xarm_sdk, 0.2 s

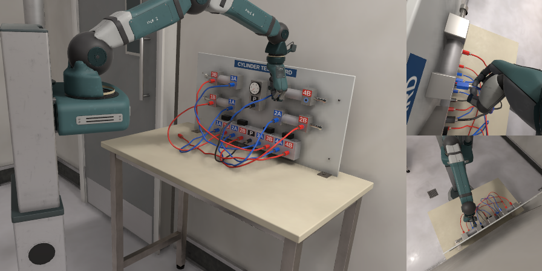R 732 110 1109, 13 60 -79, -7 -79 -61, 0, tips 17 37 106, 19 52 108, 7 46 62. Base. Camera -116 -1030 1396, 43 85 -31, 90 -43 5
arm.set_servo_cartesian([732.4, 110.3, 1109.3, -142.2, -3.2, -7.7])
arm.set_gripper_position(0)
arm.move_thumb(16.7, 37.4, 106.0)
arm.move_index(19.1, 52.3, 107.5)
arm.move_middle(6.9, 45.5, 62.1)
base.move(0.0, 0.0, 0.0)

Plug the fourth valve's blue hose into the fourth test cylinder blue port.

arm.set_servo_cartesian([736.9, 112.0, 1107.1, -142.3, -3.3, -7.5])
arm.move_thumb(21.4, 60.4, 89.2)
arm.move_index(25.5, 27.8, 88.1)
arm.move_middle(6.9, 45.5, 62.2)
base.move(-0.2, 0.0, 0.0)
